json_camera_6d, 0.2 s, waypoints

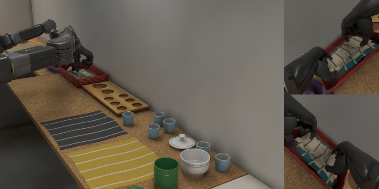R -303 -135 1852, -11 89 45, 72 -24 65, 27, tips 15 18 124, 15 76 125, 6 43 74, -10 40 66, -21 39 60. L -376 -170 1951, 3 98 20, -96 9 -26, 27, tips 15 -18 124, 15 -76 125, 6 -44 75, -10 -40 66, -21 -39 60. Base. Camera 602, 0 -94 -35
{"right": {"position": [-0.303, -0.135, 1.852], "rotation": [-0.684, -0.396, 0.613, 0.721, -0.236, 0.652], "gripper": 0.027, "thumb": [0.015, 0.018, 0.124], "index": [0.015, 0.076, 0.125], "middle": [0.006, 0.043, 0.074], "ring": [-0.010, 0.040, 0.066], "little": [-0.021, 0.039, 0.060]}, "left": {"position": [-0.376, -0.170, 1.951], "rotation": [0.270, 0.188, -0.944, -0.962, 0.087, -0.258], "gripper": 0.027, "thumb": [0.015, -0.018, 0.124], "index": [0.015, -0.076, 0.125], "middle": [0.006, -0.044, 0.075], "ring": [-0.010, -0.040, 0.066], "little": [-0.021, -0.039, 0.060]}, "base": [0.000, 0.000, 0.000]}

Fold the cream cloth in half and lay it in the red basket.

{"right": {"position": [-0.297, -0.120, 1.861], "rotation": [-0.683, -0.396, 0.613, 0.722, -0.238, 0.650], "gripper": 0.027, "thumb": [0.015, 0.018, 0.124], "index": [0.015, 0.076, 0.125], "middle": [0.006, 0.043, 0.074], "ring": [-0.010, 0.040, 0.066], "little": [-0.021, 0.039, 0.059]}, "left": {"position": [-0.370, -0.156, 1.959], "rotation": [0.270, 0.189, -0.944, -0.962, 0.089, -0.258], "gripper": 0.027, "thumb": [0.015, -0.018, 0.124], "index": [0.015, -0.076, 0.125], "middle": [0.006, -0.044, 0.075], "ring": [-0.011, -0.040, 0.066], "little": [-0.021, -0.039, 0.060]}, "base": [0.000, 0.000, 0.000]}
